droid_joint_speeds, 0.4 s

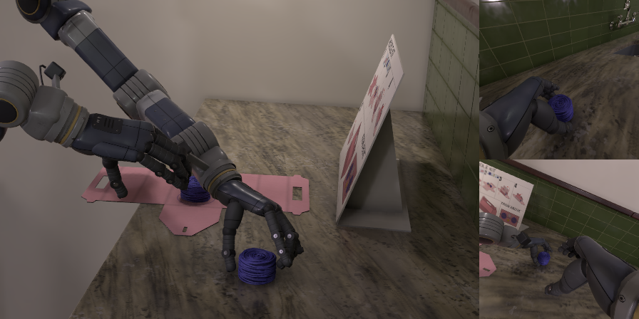R joints 91 31 -45 116 69 -85 -9, 424 -351 1080, 32 34 -88, 94 1 34, 81, tips 15 -1 125, 21 95 126, 4 95 126, -12 95 122, -27 96 107. L joints -26 55 -52 42 11 -28 67, 576 -296 938, 11 -55 -83, -92 25 -29, 73, tips 15 -5 125, 21 -102 125, 4 -84 125, -12 -89 122, -28 -104 102. Torso joints 642. Base. Camera 643 -1388 1470, -8 94 -32, 99 10 4

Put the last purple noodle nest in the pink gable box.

[0.00, 0.00, 0.00, 0.00, 0.00, 0.00, 0.00, 0.15, 0.000, 0.000, 0.000, 0.000, 0.000, 0.000, 0.000, 0.000, 0.000, 0.000, 0.000, 0.000, 0.000, 0.000, 0.000, 0.00, 0.00, 0.00, 0.00, 0.00, 0.00, 0.00, 0.31, 0.000, -0.004, 0.000, 0.000, 0.000, 0.000, 0.000, 0.014, 0.000, 0.000, 0.012, 0.000, 0.000, 0.000, 0.000, 0.000, 0.000, 0.000, 0.000]
